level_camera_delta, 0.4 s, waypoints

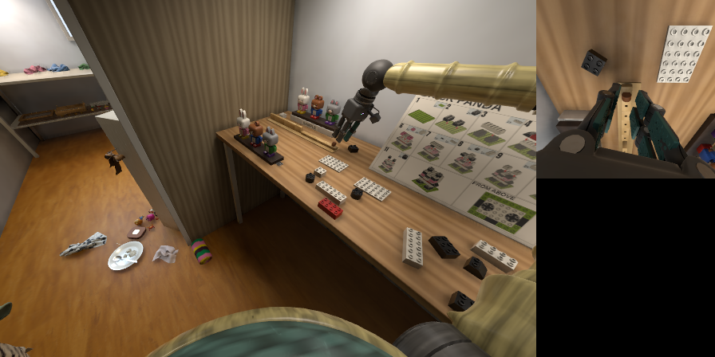R 302 335 677, -16 96 21, -92 -7 -39, 27. Base. Head -12 40. Camera 1172, 0 64 77, 100 0 0

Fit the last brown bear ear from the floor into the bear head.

R499498512478580503501 B500500500 E500500
